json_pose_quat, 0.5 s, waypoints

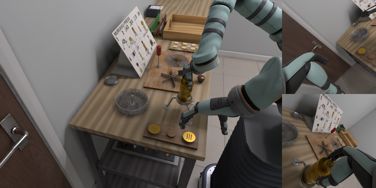R 443 -84 180, 0 0 -100, 36 -93 0, 53, tips 12 6 105, 18 71 105, 3 72 106. L 381 261 319, 0 0 -100, -100 0 0, 81, tips 13 10 103, 18 -89 104, 3 -90 105. Base. Camera 440 589 709, 22 -70 -68, -96 -28 -2
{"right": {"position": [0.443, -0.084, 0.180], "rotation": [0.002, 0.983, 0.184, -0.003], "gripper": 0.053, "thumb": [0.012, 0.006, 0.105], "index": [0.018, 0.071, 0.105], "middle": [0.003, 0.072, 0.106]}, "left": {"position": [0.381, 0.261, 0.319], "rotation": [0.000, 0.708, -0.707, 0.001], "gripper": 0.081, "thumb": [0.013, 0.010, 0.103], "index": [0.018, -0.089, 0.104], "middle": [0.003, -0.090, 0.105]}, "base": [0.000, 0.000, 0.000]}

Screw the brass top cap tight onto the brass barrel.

{"right": {"position": [0.443, -0.085, 0.179], "rotation": [0.001, 0.996, -0.087, -0.004], "gripper": 0.038, "thumb": [0.015, 0.035, 0.100], "index": [0.017, 0.054, 0.103], "middle": [0.004, 0.061, 0.103]}}
